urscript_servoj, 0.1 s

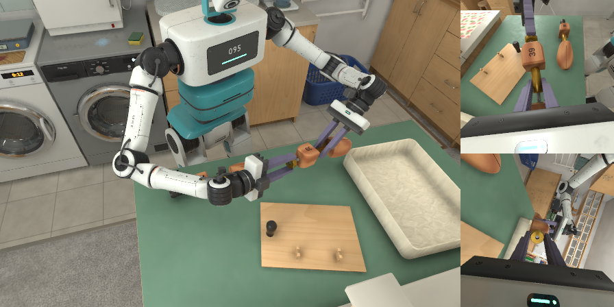R joints 36 40 -38 93 -59 61 -170, 481 -38 992, 4 98 -21, -16 21 96, 37. L joints 48 38 -36 94 -86 87 -52, 484 100 958, -3 -70 -71, -100 3 0, 24. Torso joints 368. Base. Camera 851 -545 1687, -54 41 -74, 60 80 0
servoj([0.6301, 0.6920, -0.6576, 1.6239, -1.0258, 1.0643, -2.9692]) # right
rq_move(181) # right
servoj([0.8369, 0.6618, -0.6343, 1.6402, -1.5043, 1.5124, -0.9018]) # left
rq_move(208) # left
set_torso([0.368])
set_base([0.000, 0.000, 0.0000])

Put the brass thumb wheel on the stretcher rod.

servoj([0.6315, 0.6737, -0.6702, 1.6272, -1.0431, 1.0463, -2.9618]) # right
rq_move(254) # right
servoj([0.8381, 0.6634, -0.6330, 1.6423, -1.5016, 1.5136, -0.9009]) # left
rq_move(254) # left
set_base([0.000, 0.000, -0.0003])
